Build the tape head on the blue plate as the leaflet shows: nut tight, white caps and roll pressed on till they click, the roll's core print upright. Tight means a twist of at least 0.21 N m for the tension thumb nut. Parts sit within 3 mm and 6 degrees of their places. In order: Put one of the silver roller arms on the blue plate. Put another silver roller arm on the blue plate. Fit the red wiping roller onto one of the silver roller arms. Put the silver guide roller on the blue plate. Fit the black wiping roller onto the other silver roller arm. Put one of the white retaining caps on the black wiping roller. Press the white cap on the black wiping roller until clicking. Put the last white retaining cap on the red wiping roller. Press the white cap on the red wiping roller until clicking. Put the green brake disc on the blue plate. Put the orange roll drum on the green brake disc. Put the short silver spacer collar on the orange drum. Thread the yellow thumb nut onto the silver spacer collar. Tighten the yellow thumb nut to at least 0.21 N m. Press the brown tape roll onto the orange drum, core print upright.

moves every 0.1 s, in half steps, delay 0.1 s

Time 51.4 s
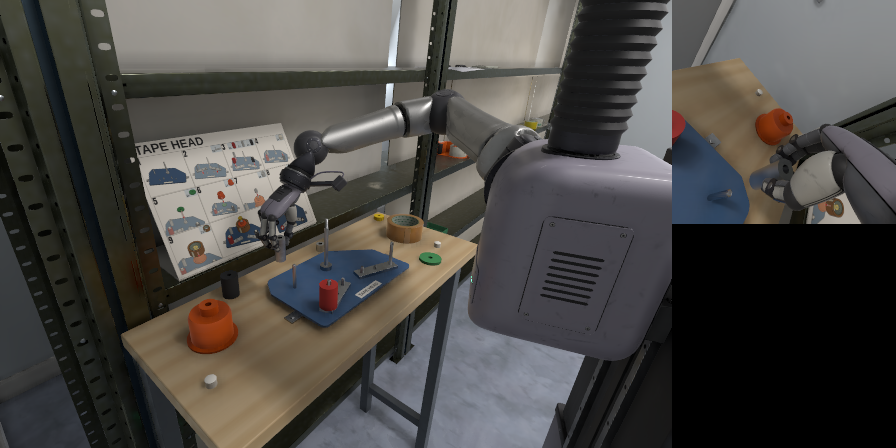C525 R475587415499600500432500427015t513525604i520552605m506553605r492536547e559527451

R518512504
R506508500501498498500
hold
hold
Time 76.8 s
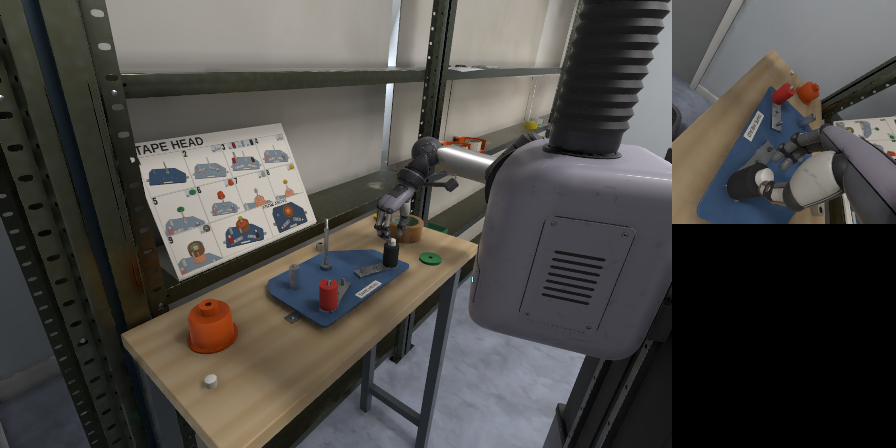C525 R534593440500600500417500445022t513522605i520556605m506556605r492533555e620562430

Ri500495500
Rt500504500i500494500m500495500
Ri500495500m500495500
Rt500503500i500494500m500495500
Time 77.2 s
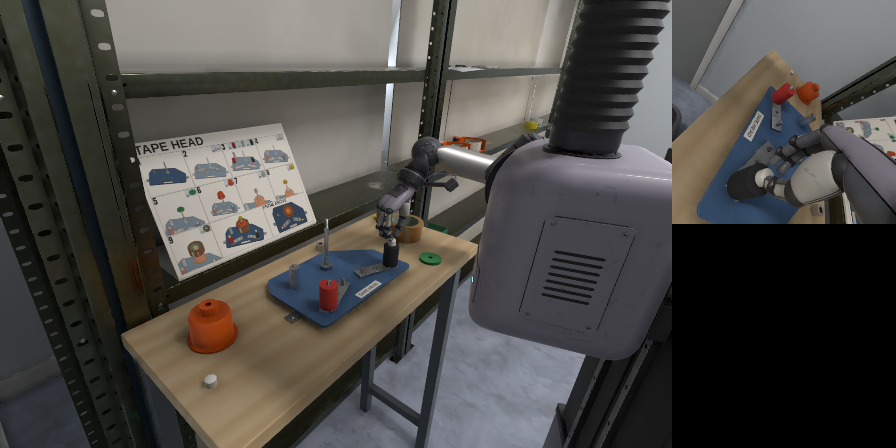C525 R534593440500600500417500445008t513529604i520549606m506550605r492534556e620562430

Rt500504500i499494500m500495500
Rt500504500m500495500
Rt500504500m500496500
Rt500504500i500498499
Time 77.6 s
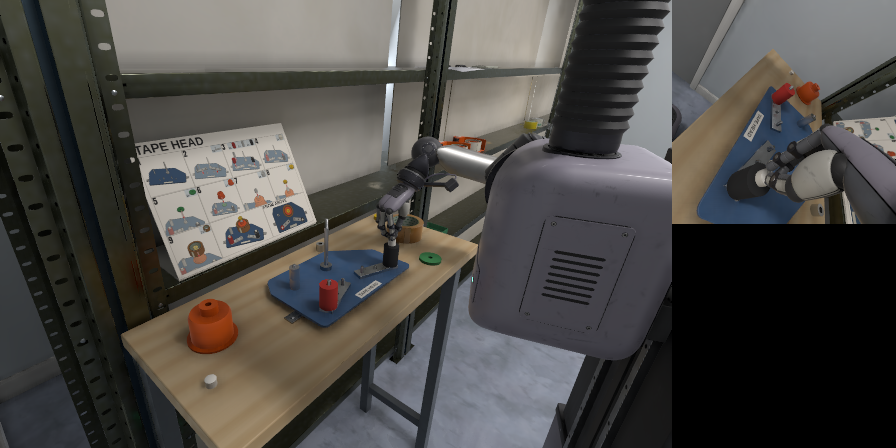C525 R534593440500600500417500445000t513533604i520543606m506544605r492534556e620562430

Rt500501499i500498499
Rt501505498i499496498m499497498r500500498
Rt500504499i499497499m499497499
Rr500500497
hold
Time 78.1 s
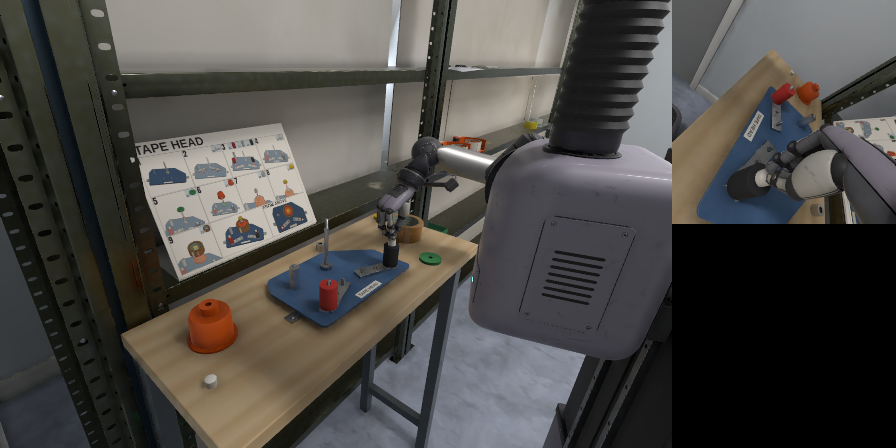C525 R534593440500600500417500445000t512534604i520541605m505542605r492534554e620562430

Rr500500498
R499500497r500501498
R499506497
R499510497
R498516499
R498518499t501505498i499495499m500498499
